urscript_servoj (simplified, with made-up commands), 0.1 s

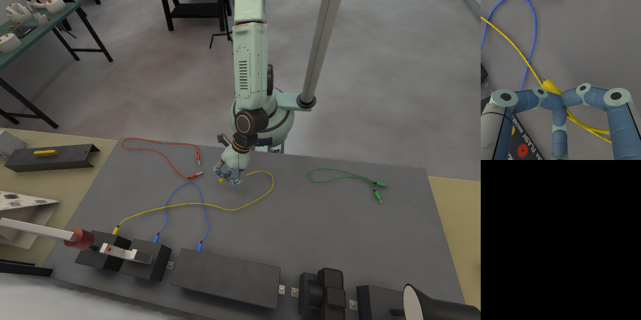R joints -6 -3 138 125 -29 122, 350 -60 79, 30 -35 -88, -29 85 -44, 0, tips 0 -6 130, 9 3 133, -9 3 134. Torso joints 205. Base. Camera 683 114 753, -51 -18 -84, -18 98 -9
servoj([-0.0971, -0.0504, 2.4140, 2.1740, -0.5004, 2.1343])
rq_move(254)
set_thumb([0.000, -0.006, 0.130])
set_index([0.009, 0.003, 0.133])
set_middle([-0.009, 0.003, 0.134])
set_torso([0.205])
set_base([0.000, 0.000, 0.0000])

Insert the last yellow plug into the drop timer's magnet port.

servoj([-0.0389, -0.0299, 2.3868, 2.1963, -0.3610, 1.9395])
rq_move(236)
set_thumb([0.000, 0.007, 0.120])
set_index([-0.014, -0.008, 0.112])
set_middle([0.015, -0.008, 0.111])
set_base([0.000, 0.000, 0.0001])
